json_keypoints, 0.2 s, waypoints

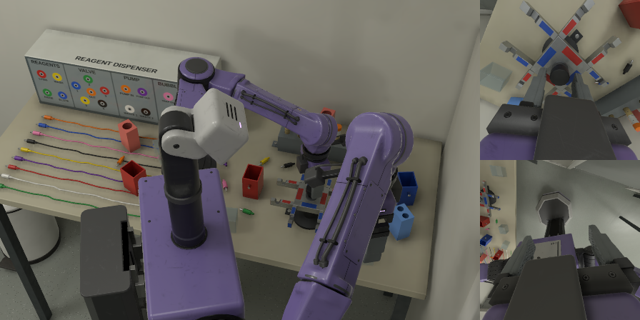R 333 -131 560, 0 0 -100, 0 -100 0, 94. L 393 341 126, 0 0 -100, -11 99 0, 45. Base. Camera 48 -741 1414, 10 68 -72, 99 -16 -2
{"right": {"points": [333.5, -130.8, 679.9, 333.4, -73.8, 559.9, 333.5, -187.8, 559.8]}, "left": {"points": [392.7, 341.5, 245.8, 389.4, 373.8, 125.7, 396.6, 308.9, 125.8]}, "base": [0.0, 0.0, 0.000]}

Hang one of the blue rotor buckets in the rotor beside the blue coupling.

{"right": {"points": [333.4, -131.1, 679.8, 333.4, -74.0, 559.9, 333.5, -188.0, 559.8]}, "left": {"points": [415.1, 342.4, 279.6, 405.4, 386.3, 159.6, 425.5, 298.3, 159.7]}, "base": [0.1, 0.0, 0.000]}
